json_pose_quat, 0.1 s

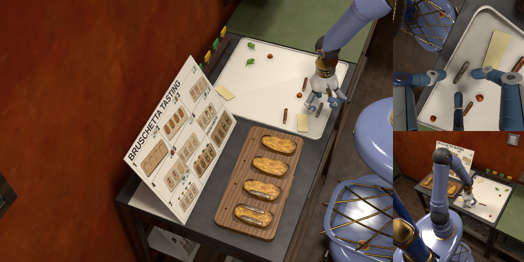R 356 -16 37, -5 0 -100, 100 0 -5, 52, tips 0 -33 135, 30 17 137, -30 17 136. Base. Camera 186 1116 1309, 31 -54 -78, -90 -43 -7
{"arm": {"position": [0.356, -0.016, 0.037], "rotation": [0.017, -0.706, -0.708, 0.020], "gripper": 0.052, "thumb": [0.000, -0.033, 0.135], "index": [0.030, 0.017, 0.137], "middle": [-0.030, 0.017, 0.136]}, "base": [0.000, 0.000, 0.000]}

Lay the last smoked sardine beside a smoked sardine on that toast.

{"arm": {"position": [0.359, -0.016, 0.033], "rotation": [0.009, -0.706, -0.708, 0.011], "gripper": 0.036, "thumb": [0.000, -0.028, 0.133], "index": [0.021, 0.012, 0.133], "middle": [-0.021, 0.012, 0.132]}}
